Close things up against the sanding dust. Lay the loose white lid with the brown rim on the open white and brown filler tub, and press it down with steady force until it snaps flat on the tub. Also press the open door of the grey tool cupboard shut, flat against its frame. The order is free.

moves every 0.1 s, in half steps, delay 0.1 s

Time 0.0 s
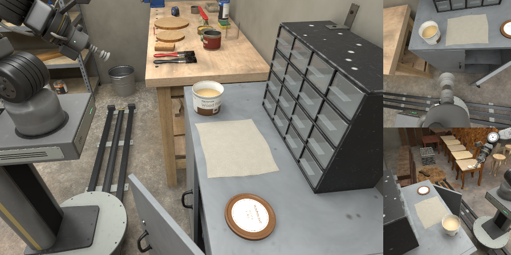C540 R451554383567569527535503406040e343503410

hold
B500495500
B500483500
B500467500
B500454500
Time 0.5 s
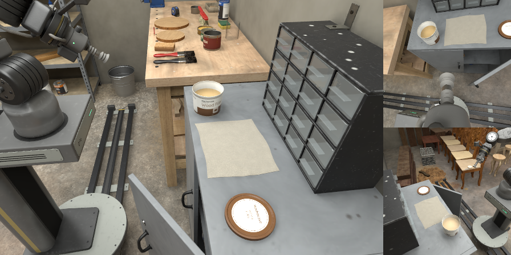C540 R452554376567569527535503406040e343503403

B500448501
B500449501
B500457500
B500470500
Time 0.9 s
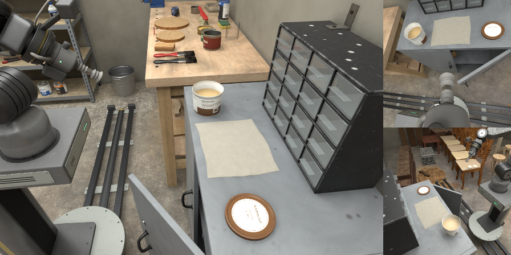C540 R455554354567569528535504406040e346503382

B500486500
hold
hold
hold
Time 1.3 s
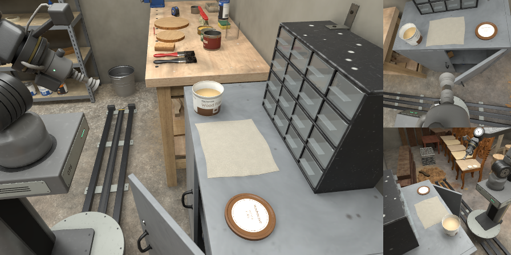C540 R455554351567569528535503406040e346503378

hold
hold
R506520490501500503500
R514542476501498503500
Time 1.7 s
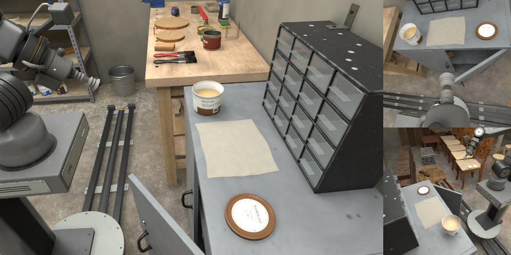C540 R455556350567569528535504406040e348502378

R523564465502498504500
R524580458503498506500
R522594457502496508500
R518600457502496508500
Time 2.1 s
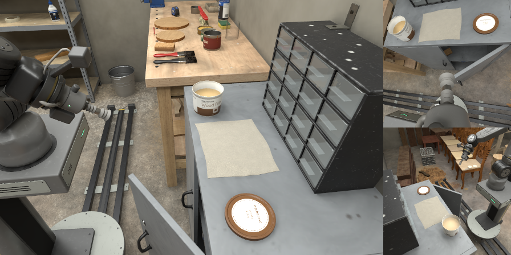C540 R460573342563571531537507407040e366497371

R513604461505496507500
R508606466505496507500
R503608471502498508500
R498608476500498507500
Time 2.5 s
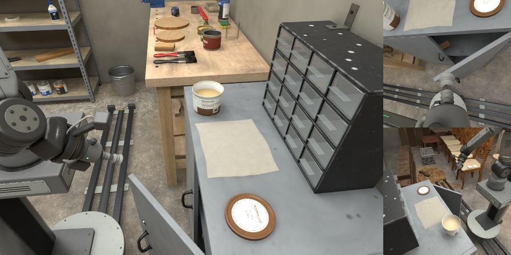C540 R462596334558574535539513409040e396498366

R496608479502496508500
R498608483503496506500
R502608489503496506500
R508602498503498506500
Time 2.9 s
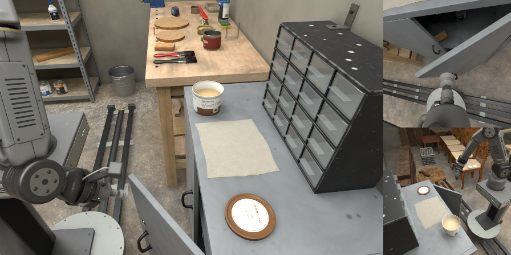C540 R462620330552576538541517410040e423509358

R516592509503498506500
R520582516501498505500
R524568523500498504500
R529554526
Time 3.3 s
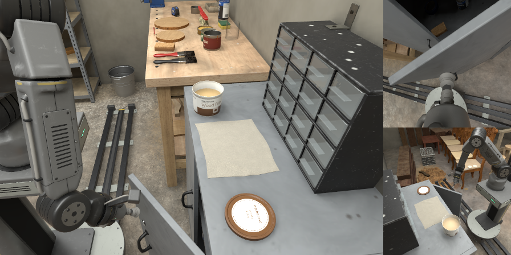C540 R467638334549578540541520411040e437522353

R536532530500500500500
R541514533499502497500
R545504538499502495500
R550500538499502495500
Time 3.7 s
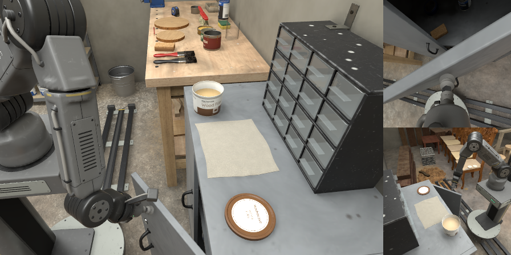C540 R475643341550577540541519411040e441525356

R552500535497502494500e511502529
R552498530497502494500
R551500527497502494500
R550500522
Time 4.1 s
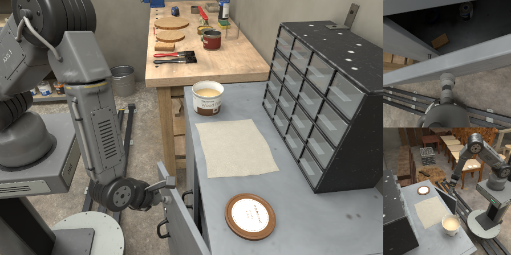C540 R487643348554575538541515410040e443526361

R546500517498502496500
R543498513497502494500
R538500510
R534500508498502496500
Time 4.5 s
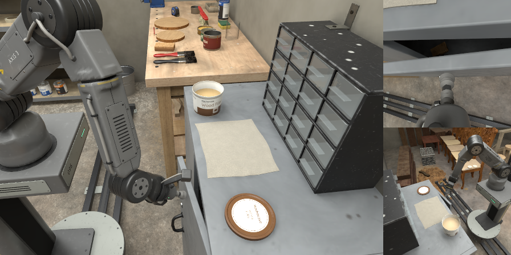C540 R496643351557574536540513409040e444528363

R530500508
R527500509499502497500
R524500507
R519500504499500497500
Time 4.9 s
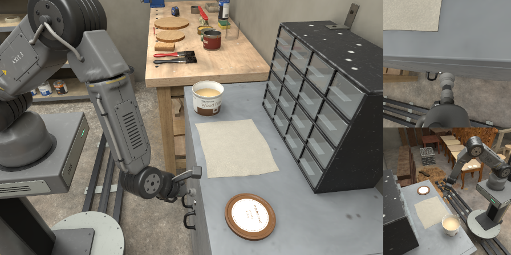C540 R502643353559573534539511409040e446529365

R511500502
hold
hold
hold
R488488497499500502500
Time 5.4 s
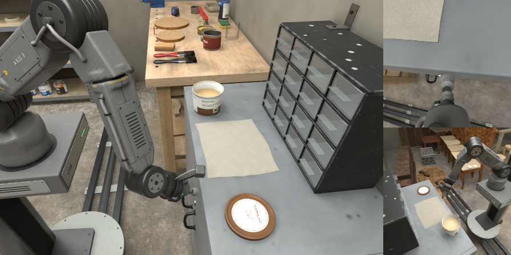C540 R503643353559573534540511409040e446529365

R474472497498500503500
R471446490495500509500
R477424484492500514500
R489410480490500517500e438440527
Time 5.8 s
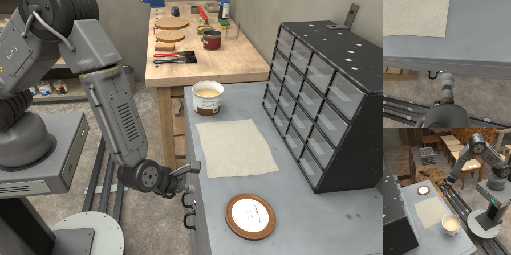C540 R499634351556576532539510408040e437519367

R505408475488500521500e449454533
R529422466485500526500e476478533
R548442456485500530500e511508532
R565468452484500532500e546538529
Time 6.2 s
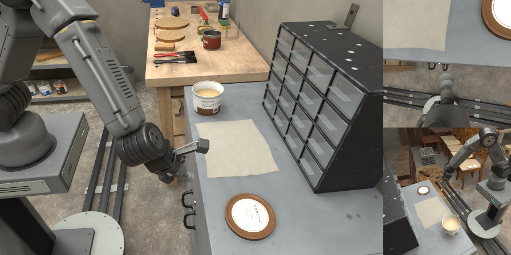C540 R502616345542587524538507408040e432514374

R575486451482500531500e566562522
R580494449482500531500
R580498449482500531500
R579498451483500529500
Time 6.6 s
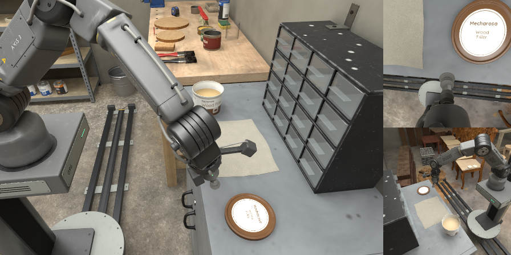C540 R518612334520597512537504407040e447531376

R574498455483500525500
R558498464487500518500
R539498476493500512500
R520498489496500507500
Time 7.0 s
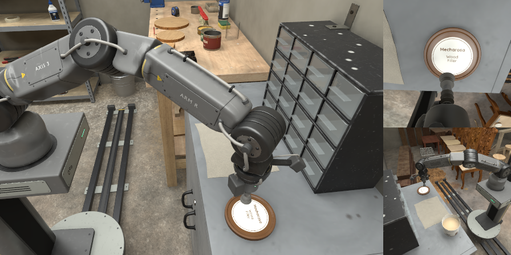C540 R532612325502600501536501407040e457550367

hold
hold
hold
R502516501
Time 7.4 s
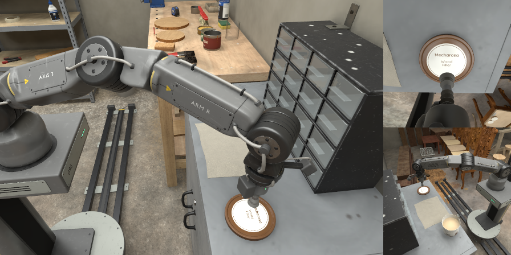C540 R534612324499600500536500407040e458552366

R501534503
R501546503
R502546501500500500460
R500538500
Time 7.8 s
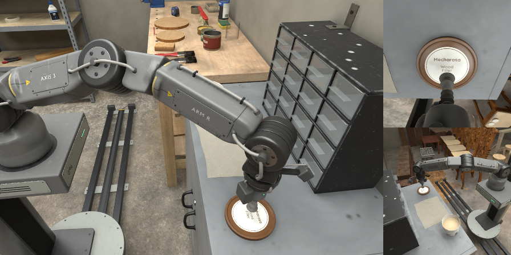C540 R534620325500600500536500407040e459555366

R500526500
R500514500
hold
hold
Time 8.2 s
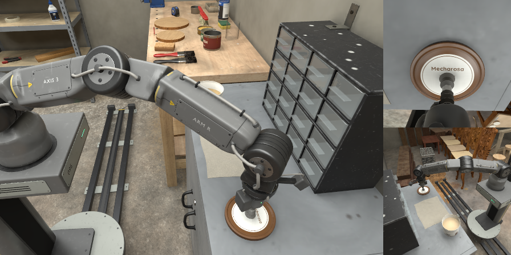C540 R534624325500600500536500407000e460557366

hold
hold
R498482503500500493500
R498460508497500485500
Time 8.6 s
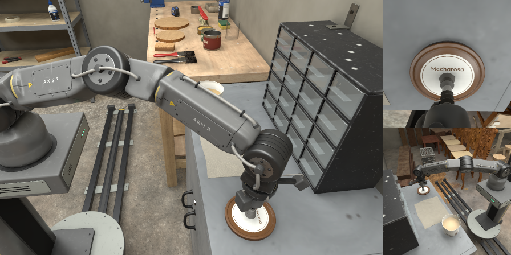C540 R534623325502600500536499407000e459554367

R497440526498498476500
R494434543496498470500
R491432559496498467500
R488436569495498465500e439408566
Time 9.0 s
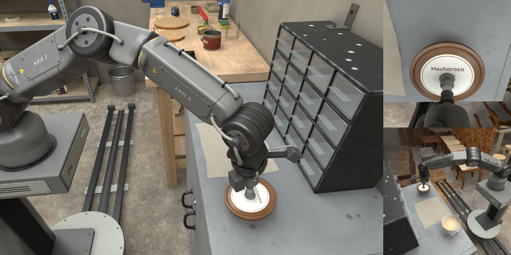C540 R533610334523597498536489407000e450535378

R486440573495498465500
R486440575495498465500
R487438574495498465500
R486440575497498466500
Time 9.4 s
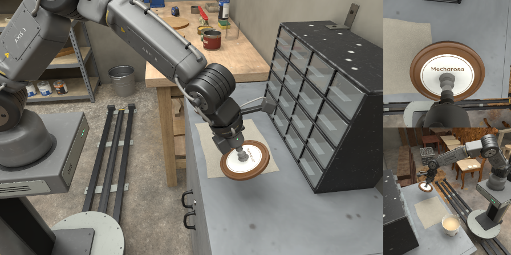C540 R530596350549587495533476409000e434517389

R486446584501498470500
R485456593502496480500
R484474599504496498500
R484492599504496514500
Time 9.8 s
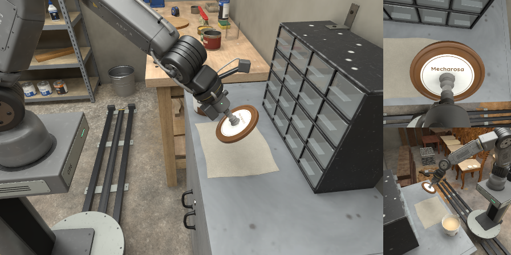C540 R526587370561579497531473409000e421509394

R484506595503496527500
R486512589502496533500
R486514584500498537500
R487514583500498537500
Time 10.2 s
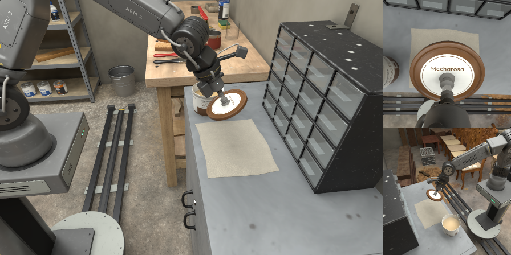C540 R522588390541591499539482410000e421514406

R487514583500498537500
R485514582500498537500
R486514580500498537500
R487514574502498533500
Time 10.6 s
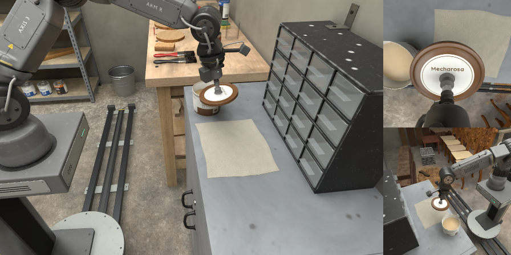C540 R519591408514599499544493410000e427523413

R490510557503498527500
R494506538502498517500
R498504520501498510500
R499502506501500503500
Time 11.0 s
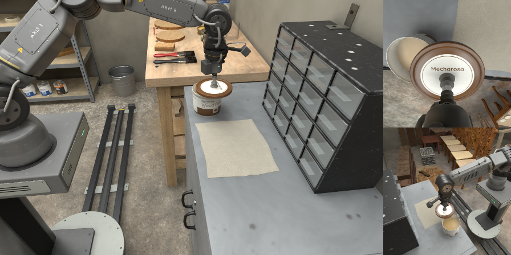C540 R518593417500600500545500411000e432528415

hold
hold
R497504517
R493508535
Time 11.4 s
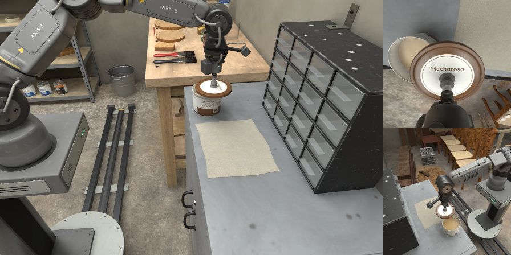C540 R517594418500600500545500411000e432528415

R489510551
R488514560
R488520556
R490524541
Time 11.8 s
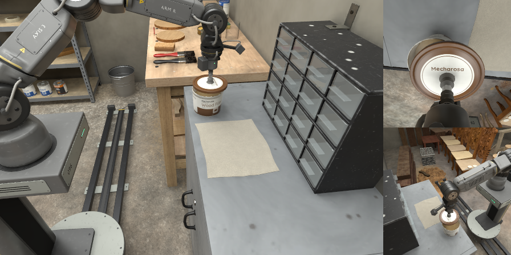C540 R515597430500600500545500411000e430530420

R495524520
R500522504
R500518500e500510507
R500514500
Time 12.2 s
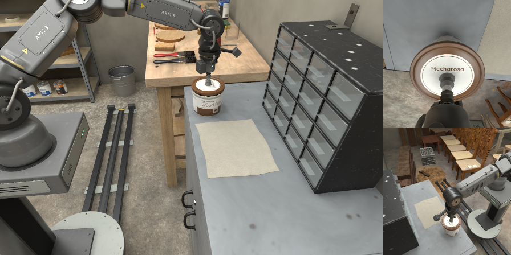C540 R514601433500600500545500411000e430532422

R500508500
hold
hold
hold
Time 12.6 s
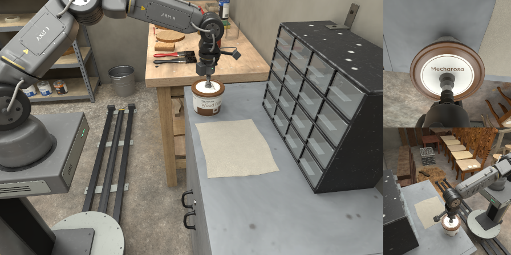C540 R514603433500600500545500411000e430533422

R500502500
R497506501
R497510501
R500512500
R500516500
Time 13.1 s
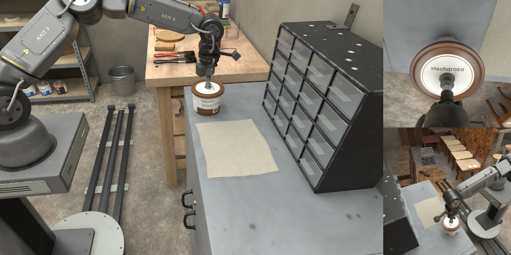C540 R514603433500600500545500411000e430533422

R500520500
R500524500
R500528500
R500530500
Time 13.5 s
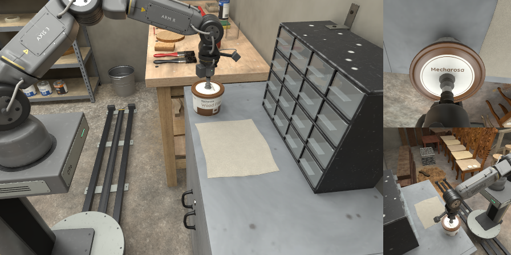C540 R514604433500600500545500411000e430534423

R500530500
R500530500
R500532500
R500534500
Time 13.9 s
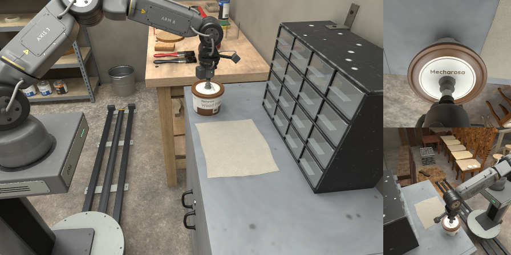C540 R514606433501600500545500411000e431534423

hold
R500536500
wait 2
R500522500499500502530
R500508500
R500486500500500500500
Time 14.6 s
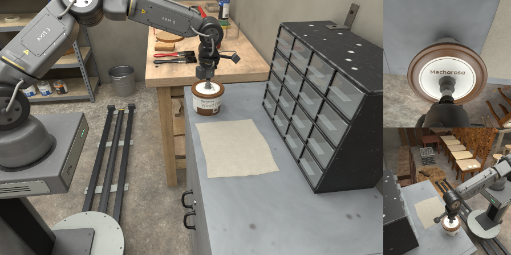C540 R514606433500600500545500411000e430534423

R498464499502500497500
R489452496503500490500
R481450493506500485500
R472460488510500478500
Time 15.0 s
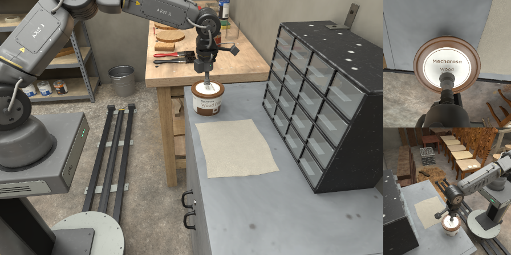C540 R512597432507600503545500411040e424526421

R468472484511500474500
R463478483512500472500
R462480485513500470500
R461480484513500470500
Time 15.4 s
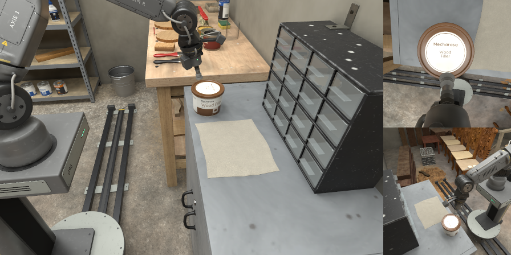C540 R504591429528595512545498411040e409512414

R460478481513500470500
R460478481514500469500
R462478482513500470500
R469482486510500475500
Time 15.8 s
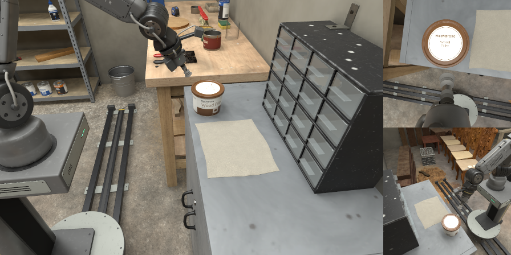C540 R496586424549585522544497410040e396502400

R477490491507500483500
R489496496503500490500
hold
hold
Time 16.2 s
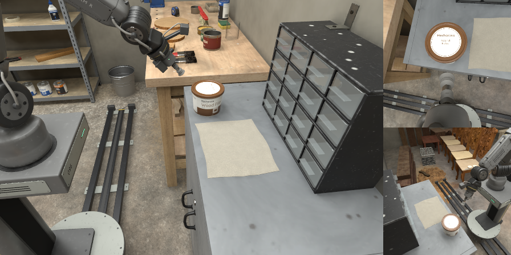C540 R492585423556579524544496410040e393499393

hold
hold
R500500500
hold
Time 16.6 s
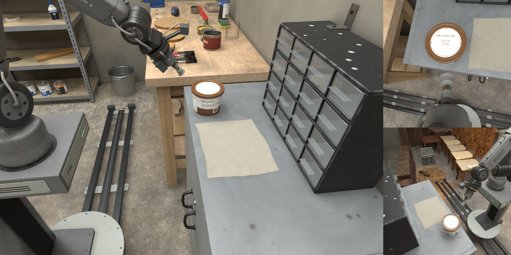C540 R492585423556579524544496410040e393499393

hold
hold
hold
hold
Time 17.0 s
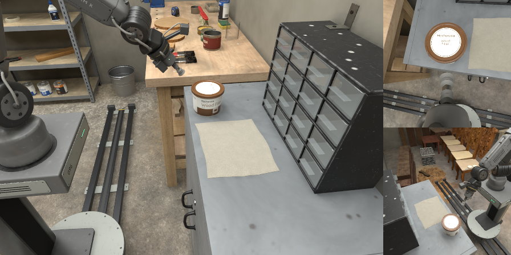C540 R492585423556579524544496410040e393499393

done
